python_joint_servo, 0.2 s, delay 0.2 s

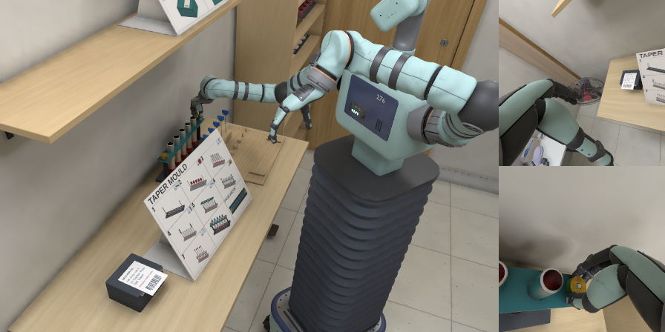R joints -1 42 24 84 37 -99 95, 309 -673 127, 1 0 -100, 6 -100 0, 21, tips 12 22 104, 20 55 105, 5 56 105. L joints 123 64 -86 108 122 -96 100, 439 114 551, 0 0 -100, -100 0 0, 81, tips 13 10 103, 18 -89 104, 3 -90 105. Torso joints 430. Base. Camera 949 743 1067, -43 -67 -61, -86 51 5
right.servo_j([-0.026, 0.740, 0.413, 1.472, 0.651, -1.734, 1.653])
right.gripper.move(0.021)
right.move_thumb(0.012, 0.022, 0.104)
right.move_index(0.020, 0.055, 0.105)
right.move_middle(0.005, 0.056, 0.105)
left.servo_j([2.143, 1.115, -1.494, 1.893, 2.126, -1.667, 1.753])
left.gripper.move(0.081)
left.move_thumb(0.013, 0.010, 0.103)
left.move_index(0.018, -0.089, 0.104)
left.move_middle(0.003, -0.090, 0.105)
torso.move(0.430)
base.move(0.000, 0.000, 0.000)

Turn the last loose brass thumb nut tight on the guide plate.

right.servo_j([0.014, 0.713, 0.428, 1.454, 0.619, -1.816, 1.728])
right.gripper.move(0.023)
right.move_thumb(0.011, 0.020, 0.104)
right.move_index(0.020, 0.056, 0.105)
right.move_middle(0.005, 0.058, 0.105)
left.servo_j([2.147, 1.117, -1.494, 1.900, 2.129, -1.669, 1.759])
base.move(0.000, 0.000, -0.001)
